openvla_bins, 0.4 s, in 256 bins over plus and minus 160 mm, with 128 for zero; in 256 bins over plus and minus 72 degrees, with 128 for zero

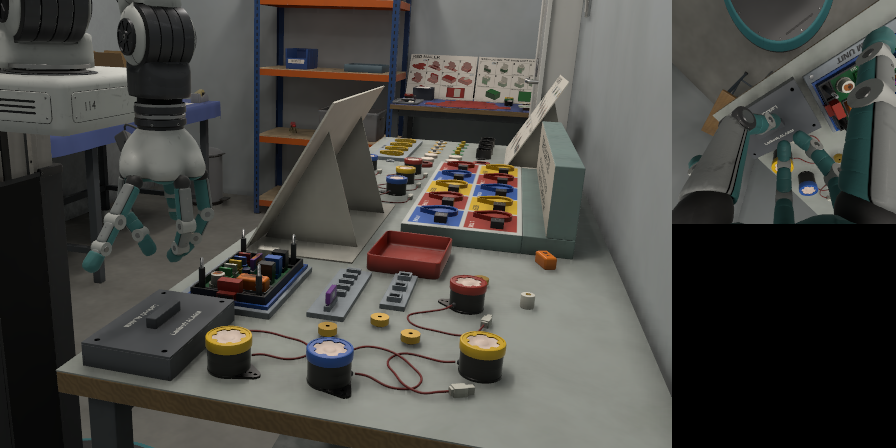R -213 28 826, -3 96 27, 98 9 -18, 25, tips 0 -21 146, 110 -36 132, 11 16 146, -12 17 146, -108 -35 134. Base. Camera 1168, 4 -96 -28

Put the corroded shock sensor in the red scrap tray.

156 113 187 128 119 126 40 128 128 128 129 128 126 128 128 128 128 128 128 126 128 126 128 128 128
